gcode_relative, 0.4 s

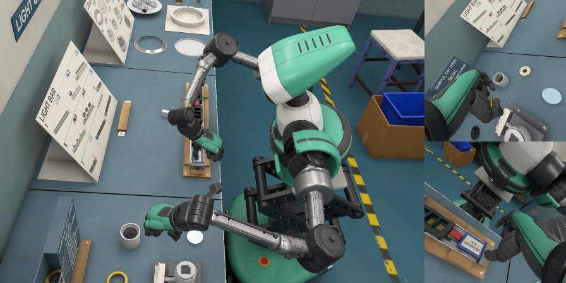R 395 90 847, -1 0 -100, -100 -6 1, 42, tips 15 8 125, 15 86 126, 6 44 74, -10 41 66, -21 40 59. L 523 443 921, -1 0 -100, -83 56 1, 11, tips 17 -29 106, 18 -65 108, 7 -44 74, -10 -40 66, -21 -39 59. Base. Camera 518 1042 1852, -10 -71 -69, -99 2 12

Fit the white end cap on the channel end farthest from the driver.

T1 G91 G1 X22.3 Y-41.4 Z2.8 A0.3 B0.0 C23.9 S44.5
T2 G91 G1 X0.0 Y0.0 Z0.0 A0.0 B0.0 C0.0 S10.2
